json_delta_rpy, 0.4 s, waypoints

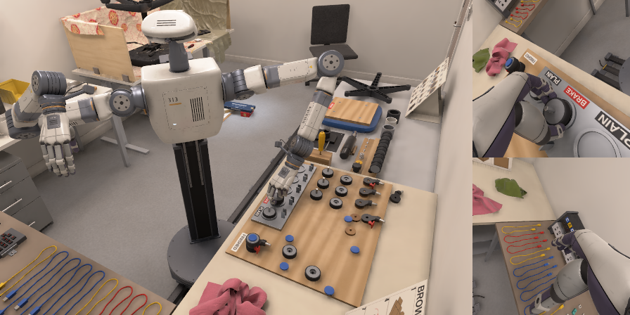R 379 -364 417, 0 0 -100, 100 0 0, 96, tips 15 -12 123, 21 106 124, 4 106 125, -13 107 122, -28 104 102. L 329 290 51, 0 0 -100, -45 89 0, 43, tips 15 -19 124, 24 -77 125, 6 -77 125, -10 -43 56, -22 -41 51. Base. Camera 1268 -71 959, -80 17 -58, 25 97 -5

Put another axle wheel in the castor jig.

{"right": {"position": {"x": 0.3, "y": -0.2, "z": -0.1}}, "left": {"position": {"x": -0.5, "y": -0.6, "z": -8.6}, "grip": 0.30, "thumb": {"thumb_x": -0.1, "thumb_y": -5.0, "thumb_z": -0.3}, "index": {"index_x": 0.0, "index_y": 3.0, "index_z": 0.0}, "middle": {"middle_x": 0.0, "middle_y": 2.0, "middle_z": 0.0}, "ring": {"ring_x": -0.5, "ring_y": 0.6, "ring_z": 0.3}, "little": {"little_x": 0.4, "little_y": 0.0, "little_z": 0.1}}, "base": {"forward": 0.1, "left": 0.0, "turn_left": 0.0}}
